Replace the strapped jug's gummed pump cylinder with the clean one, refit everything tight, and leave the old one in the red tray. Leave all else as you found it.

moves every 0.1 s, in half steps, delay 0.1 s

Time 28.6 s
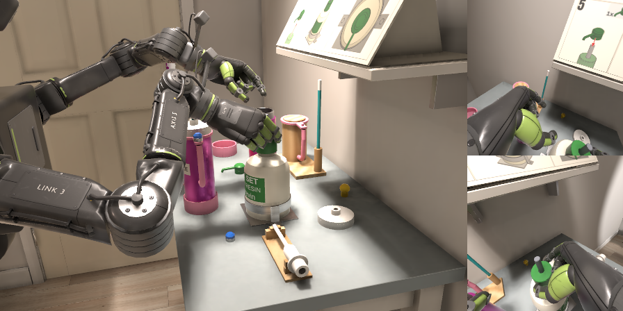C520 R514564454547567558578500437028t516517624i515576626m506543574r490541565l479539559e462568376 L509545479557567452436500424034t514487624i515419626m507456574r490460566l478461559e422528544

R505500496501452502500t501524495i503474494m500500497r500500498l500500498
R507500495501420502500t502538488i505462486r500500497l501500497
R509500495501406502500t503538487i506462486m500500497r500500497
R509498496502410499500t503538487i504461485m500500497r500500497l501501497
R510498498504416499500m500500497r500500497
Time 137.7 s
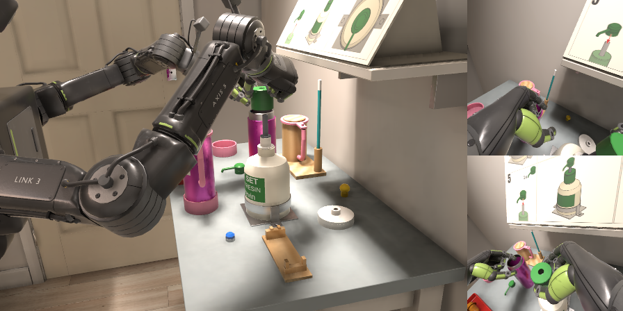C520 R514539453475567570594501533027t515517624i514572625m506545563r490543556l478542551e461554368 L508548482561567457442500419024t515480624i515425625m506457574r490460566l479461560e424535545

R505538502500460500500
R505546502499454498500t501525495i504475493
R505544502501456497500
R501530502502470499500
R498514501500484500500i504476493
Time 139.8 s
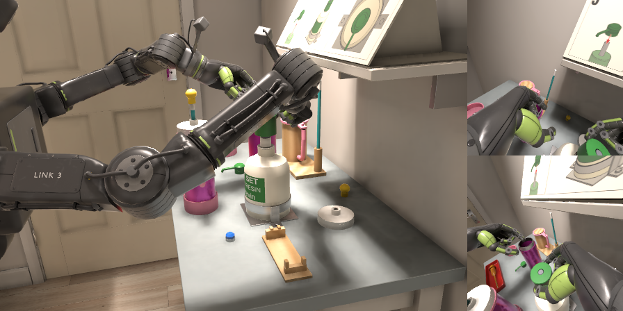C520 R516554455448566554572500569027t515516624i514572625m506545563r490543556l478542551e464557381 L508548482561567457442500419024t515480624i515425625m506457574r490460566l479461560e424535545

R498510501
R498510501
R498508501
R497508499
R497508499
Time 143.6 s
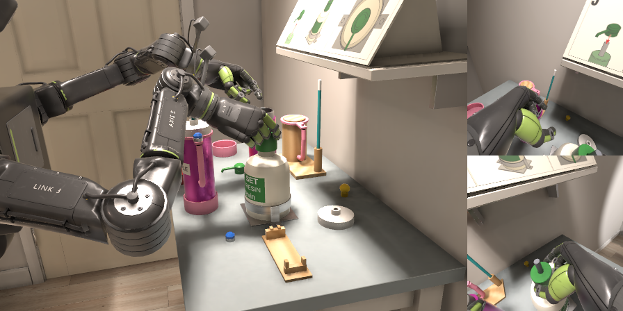C520 R514562454548566558578500437026t515518624i515573625m506545563r490543556l478542551e462567376 L508548482561567457442500419024t515480624i515425625m506457574r490460566l479461560e424535545

Rt501519496i502479495
Rt500504499i499495499
R498498501500494500500t499498500i498501500
R500500500500484500500t499497500i499503500
R503500497498464501500t499494500i499506500m500500501r500500501l500500501
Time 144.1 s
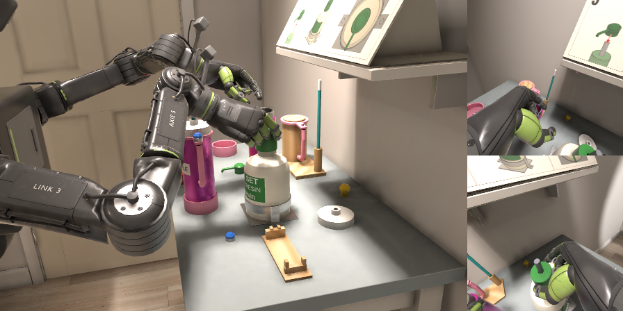C520 R514562454546567559579500438028t515517624i516575626m506545563r490543556l478542551e461567375 L508548482561567457442500419024t515480624i515425625m506457574r490460566l479461560e424535545

R507500495499432503500t500494500i500507499m500499505r500498504l500498504
R510498494501408502500t500497500m500498507r500497505l501497504
R510496494502408499500i500501500m500499508r500498506l500499504
R511492496504414499500t501501500m500500506l500500502
R511494500504420499500m500501504l500500502
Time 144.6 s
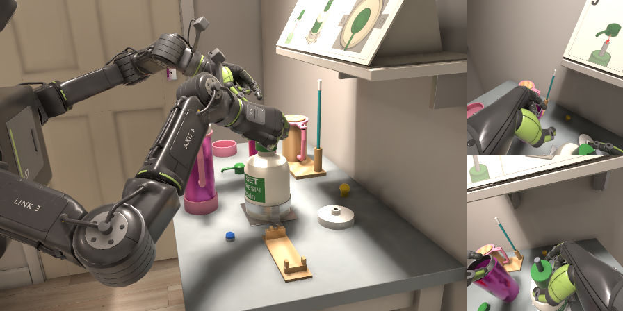C520 R515563454498568573600501502037t515511624i515582625m506543571r490540562l478540555e457570361 L508548482561567457442500419024t515480624i515425625m506457574r490460566l479461560e424535545

R510492503504424499500t500501500r500500502
R508494505502426499500m500500501r500500502l501500502
R507494506502434499500r500500502
R502496506502450499500r500500502l500500502
R499496503501470497500
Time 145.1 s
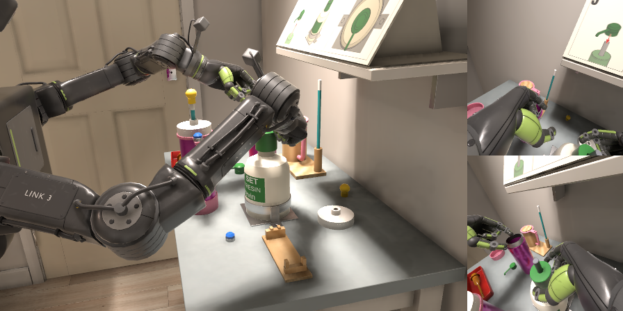C520 R516563454456567560581501559035t515512624i515581626m506544574r490540565l479540558e461565373 L508548482561567457442500419024t515480624i515425625m506457574r490460566l479461560e424535545

R497498499499486498500
R497498499l501500501
hold
hold
R497498499500504500500t500510501i500491500
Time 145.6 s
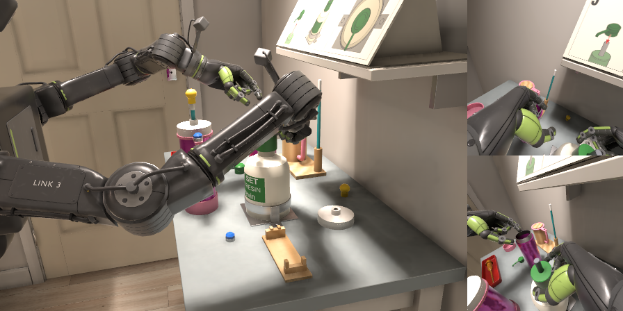C520 R516563454448567553571500570035t515512624i515581626m506544574r490540566l479539559e463562379 L508548482561567457442500419024t515480624i515425625m506457574r490460566l479461560e424535545

R497498499500506500500t500505500i500495499
R497498497500514500500t501517498i502483498m500500498r500500498l500500498
R495498498500526500500t501508499i501491499m500500499r500500499l500500499
R493498494500548500500t502522495i502477495m500500498r500501498l500500498
R491498493500566500500t504536489i504464488m500500497r500500497l500500497
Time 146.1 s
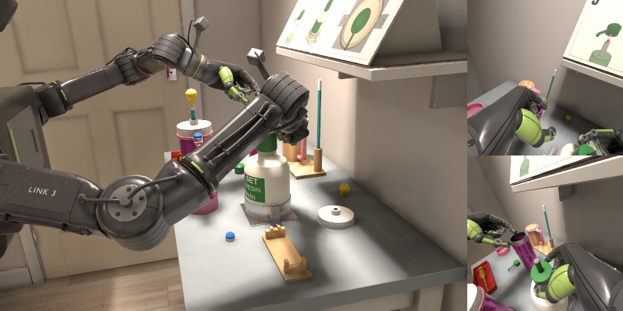C520 R516563454457567560581500558027t515517624i516576625m506544573r490540565l479539558e462565374 L508548482561567457442500419024t515480624i515425625m506457574r490460566l479461560e424535545

R488500496500572500500t504539487i505463486
R486500497500576500500t504540486i507461485m500500497r500500497e484518463
R485500499498578501500m500500497r500500497l501501498e495512491
R485502501498584501500t504537487i507462486m500500497l501501498e506506521
R485502506498594501500t503535489i506465488m500500497r500500497l500501498e520496557
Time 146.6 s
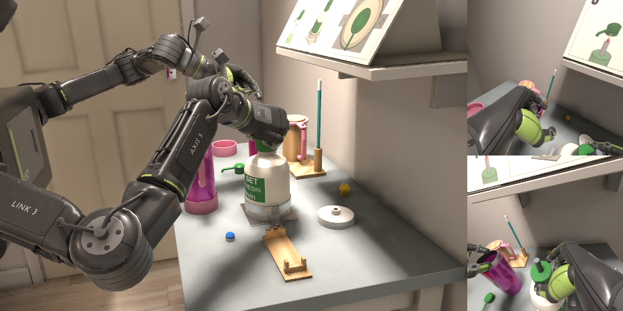C520 R515563454506568574600499493025t515519624i514575625m506544568r490540560l479540554e457570361 L508548482561567457442500419024t515480624i515425625m506457574r490460566l479461560e424535545

R485500506500594500500t502532491i505468490m500500497l500500498e528480577
R489498504502570499500t501529492i505471491m500500497r500501498l500500498e523476570
R495498504500542500500t501526493i505473493m500501498l500501498e514484546
R496498501t501525494i504475494m500501498r499501499
Rt502524494r499501499
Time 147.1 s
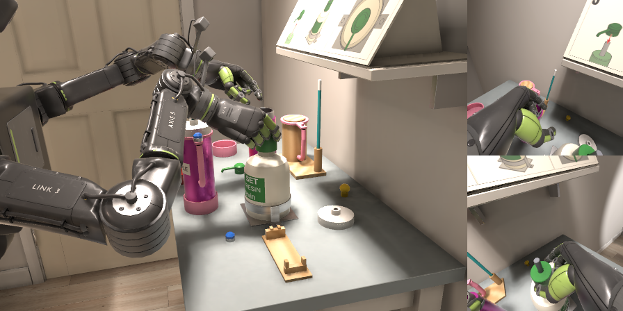C520 R514563454548566558578499437026t515519624i515575625m506544563r490541557l478541551e462567375 L508548482561567457442500419024t515480624i515425625m506457574r490460566l479461560e424535545

Rt502527493i504472492
Rt502522495i504476494r500501499
Rt501515498i502483497r500501499
Rt501516497i502482496
R500498500t501521495i502478494r500501499
Rt501518496i502481496
Rt501519496
R499498498t501524494i503476494
R499498498500502500500t502529493i504472492
hold
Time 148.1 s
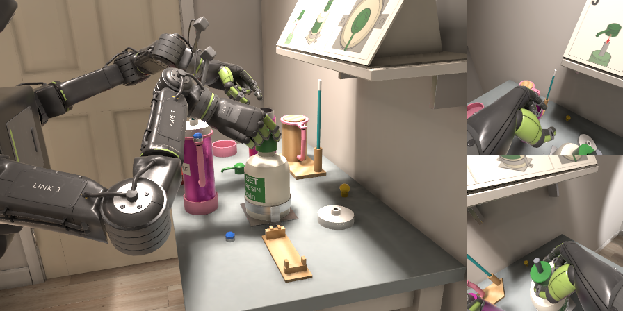C520 R514563454547567558578500437027t515518624i515574625m506545563r490543556l478542551e462567375 L508548482561567457442500419024t515480624i515425625m506457574r490460566l479461560e424535545

R500498500500500500500t501513498i502487498
R500498500500496500500t500499500i499501500
R501498497500488500500t500497500i499503500
R501498497500478500500t500496500i500505500
R506502498500450500500t500495500i500506500m500499504r500499502l500499502
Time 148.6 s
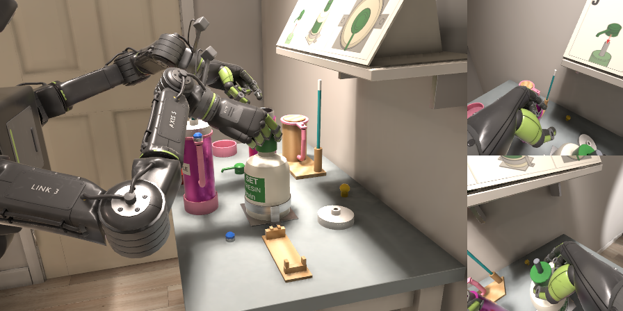C520 R514563454544567560581500441031t515515624i514577625m506545563r490543556l478542551e461567374 L508548482561567457442500419024t515480624i515425625m506457574r490460566l479461560e424535545

R509502496501418502500t500497500m500499506r500498506l500498505
R510498494501406502500i500502500m500500507r500499505l500499504
R509494495502412499500t500501500m500500506r500499503
R510494498504420499500m500500505r500500502l500500502
R510494503504424499500m500500504r500500502
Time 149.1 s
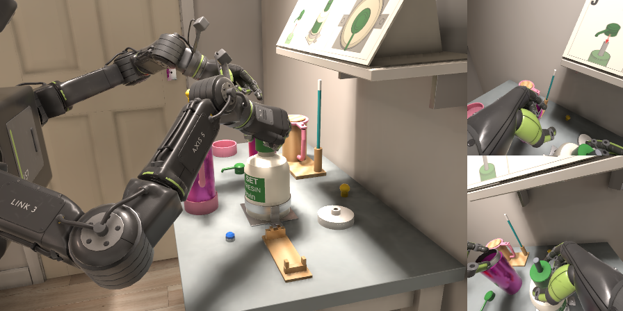C520 R515563454493568573600501509036t515512624i515582626m506544571r490541561l478540555e457569360 L508548482561567457442500419024t515480624i515425625m506457574r490460566l479461560e424535545

R508494505502426499500r500500502
R507494506502428499500r500500502l501500502
R504496505502442499500r500500502
R500496504502458499500r500500502
R499498503501478497500l500500501
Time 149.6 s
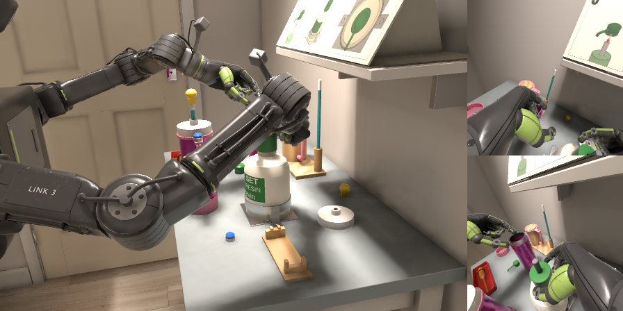C520 R516563454452567557577501564035t515512624i515582626m506544574r490541564l479540558e462564374 L508548482561567457442500419024t515480624i515425625m506457574r490460566l479461560e424535545

R498498501499492498500r500499501
Rr500499501
R497498499500500500500l500499501
Rt500502500i500498500
R497498499500502500500t500507500i500491500
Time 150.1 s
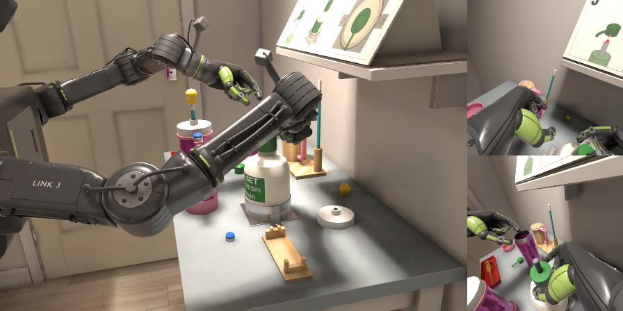C520 R516563454448567554572500569035t515512624i515582626m506544574r490540566l478539559e463562378 L508548482561567457442500419024t515480624i515425625m506457574r490460566l479461560e424535545

R496498500500504500500t501512499i501488499m500500499r500500499l501500499
R496498500500512500500t500504500i500495500m500499500r500501500l501500500
R497498497500522500500t501506499i501492499
R494500496498540501500t502521496i503478495m500500498r500500498l500501498
R492500495498560501500t504535489i505465488m500500497r500500497l500500497e477520423
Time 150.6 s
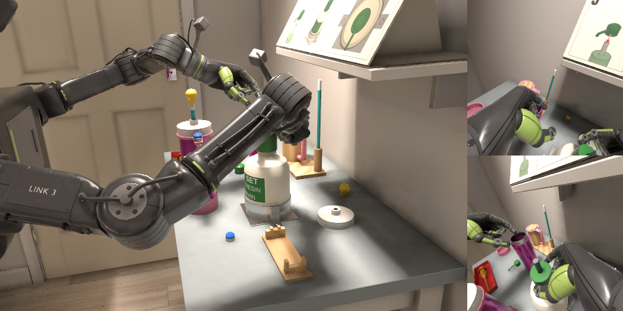C520 R516563454455567560580500560027t515517624i515575626m506543574r490541566l479539559e462564374 L508548482561567457442500419024t515480624i515425625m506457574r490460566l479461560e424535545

R488500496499572498500t504539487i505463486m500500497e474520427
R486500497500576500500t504541486i504462485m500500497r500500497l501500498e481520456
R485500499500578500500t504540486m500500497r500500497l501501498e490518485
R486500503500582500500t504538487m500500497l501501498e502508512
R487500505498590501500t503535489i503465487m500500497r500500497l500500498e517496545
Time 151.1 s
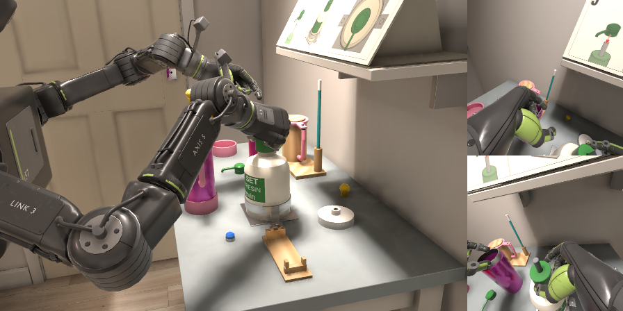C520 R515563453502567574600500497025t515519624i517574626m506543569r490540561l479540555e457570360 L508548482561567457442500419024t515480624i515425625m506457574r490460566l479461560e424535545

R486500508498598501500t503532490i502467488m500500497l500500498e529478575
R490496508499580498500t503530492i501469490m500500497r500501497l500500498e526474573
R496496506499550498500i502470491m500500497l500501498
R496498501500522500500t504527493i505473492m500501498
R498498501500508500500t504525494i503475493r499501498l500501499
